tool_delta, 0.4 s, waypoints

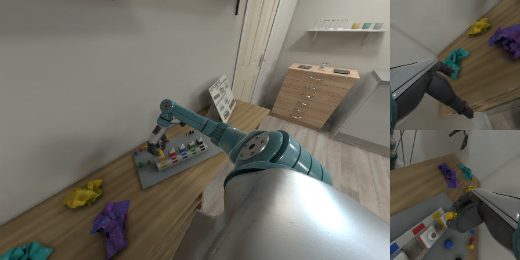R -174 480 447, 1 100 1, -68 1 -73, 18, tips 15 31 123, 24 65 125, 6 64 125. L -352 456 -90, 5 100 -3, 86 -6 -50, 96, tips 15 12 123, 21 -106 124, 4 -106 125. Base. Head -60 38. Camera 1370, 0 61 79, 100 0 0

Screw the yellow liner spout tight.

R502500500500500598485t501515495i499492498m500491497 L500500500 B500500500
